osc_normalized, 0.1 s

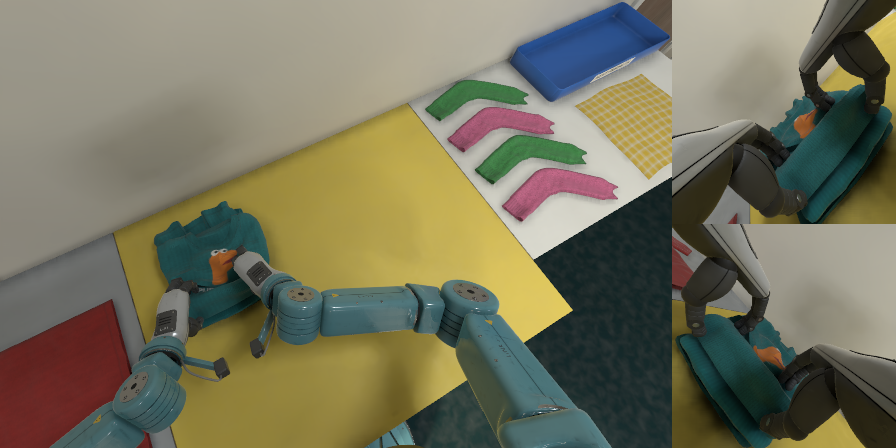R 528 -64 59, 26 6 -97, 94 20 26, 47, tips 15 14 124, 21 77 125, 4 76 125. L 531 68 59, 26 -6 -96, -94 23 -26, 47, tips 15 -15 124, 21 -76 125, 4 -76 125. Base. Camera 304 -127 722, 33 -20 -92, -51 -86 0

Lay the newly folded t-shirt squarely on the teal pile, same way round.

[0.004, -0.002, 0.000, 0.000, 0.000, 0.000, 0.07, 0.000, 0.000, 0.000, 0.000, 0.000, 0.000, 0.000, 0.000, 0.000, 0.005, 0.001, -0.001, 0.000, 0.000, 0.000, 0.07, 0.000, 0.000, 0.000, 0.000, 0.000, 0.000, 0.000, 0.000, 0.000, 0.000, 0.000, 0.000]
